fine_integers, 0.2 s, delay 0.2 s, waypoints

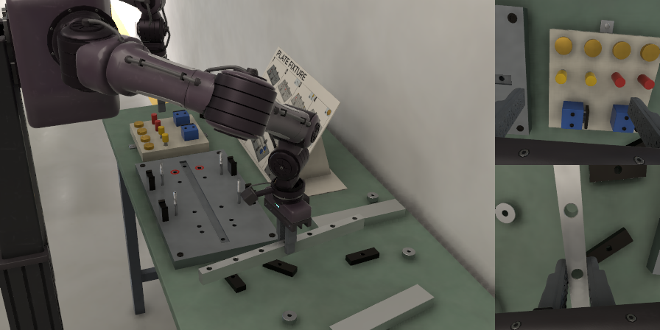R 425 -274 110, 0 0 -100, -17 99 0, 19. L 301 409 168, 0 0 -100, 1 100 0, 110. Base. Camera -20 -1312 963, 28 82 -50, 95 -33 0
42482,-27373,10958,-2717,31260,-33,1867,30050,40947,16783,81,31402,-4,11000,0,0,0

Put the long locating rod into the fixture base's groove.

41515,-22658,11690,-5298,30939,-30,0,30030,40950,16768,82,31407,-24,11000,-19,17,0
